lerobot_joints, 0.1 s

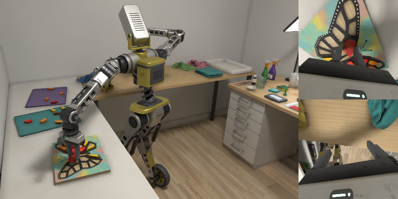R joints -8 110 27 121 -64 94 -142, 321 -337 257, 0 0 -100, 0 -100 0, 110. L joints 74 136 -128 49 135 -64 5, -218 696 49, 1 0 -100, 96 29 1, 33. Torso joints 393. Base. Camera -1119 1179 750, 62 -68 -39, -74 -67 1
{"right_j1.pos": -8.0, "right_j2.pos": 110.1, "right_j3.pos": 26.7, "right_j4.pos": 120.6, "right_j5.pos": -63.7, "right_j6.pos": 94.5, "right_j7.pos": -142.1, "right_grip.pos": 100, "left_j1.pos": 74.3, "left_j2.pos": 136.3, "left_j3.pos": -128.4, "left_j4.pos": 49.1, "left_j5.pos": 135.2, "left_j6.pos": -64.2, "left_j7.pos": 4.5, "left_grip.pos": 30, "t1.pos": 393.5, "forward.pos": 0.0, "left.pos": 0.0, "turn_left.pos": 0.0}

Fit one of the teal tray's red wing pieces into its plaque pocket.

{"right_j1.pos": -8.0, "right_j2.pos": 110.1, "right_j3.pos": 26.7, "right_j4.pos": 120.6, "right_j5.pos": -63.7, "right_j6.pos": 94.5, "right_j7.pos": -142.1, "right_grip.pos": 100, "left_j1.pos": 74.1, "left_j2.pos": 136.3, "left_j3.pos": -128.3, "left_j4.pos": 49.5, "left_j5.pos": 135.2, "left_j6.pos": -63.9, "left_j7.pos": 4.6, "left_grip.pos": 26, "t1.pos": 393.5, "forward.pos": 0.0, "left.pos": 0.0, "turn_left.pos": 0.0}
